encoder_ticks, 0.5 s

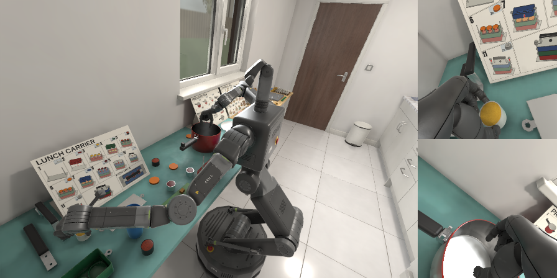R joints 102 44 -91 139 -120 91 -86, 380 -116 193, 1 1 -100, 100 0 1, 32, tips 15 14 125, 15 79 125, 6 44 74, -10 40 66, -21 40 59. L joints 12 63 24 53 76 -68 -27, 392 717 49, 5 -19 -98, -96 -27 0, 26, tips 15 -18 124, 15 -74 125, 7 -43 69, -10 -40 61, -21 -40 55. Torso joints 259. Base. Camera -205 860 764, 42 -75 -51, -84 -53 9
3212,2552,1010,3626,682,3082,1073,32,15,14,125,15,79,125,6,44,74,-10,40,66,-21,40,59,2179,2765,2318,2652,2914,1274,1736,26,15,-18,124,15,-74,125,7,-43,69,-10,-40,61,-21,-40,55,259,0,0,2048

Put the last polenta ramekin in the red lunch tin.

3213,2552,1010,3626,683,3083,1073,32,15,14,125,15,78,125,6,43,74,-10,40,66,-21,40,59,2046,2757,2404,2879,2937,1214,1832,11,16,-32,122,17,-60,122,7,-43,64,-10,-41,58,-21,-40,52,259,0,0,2048
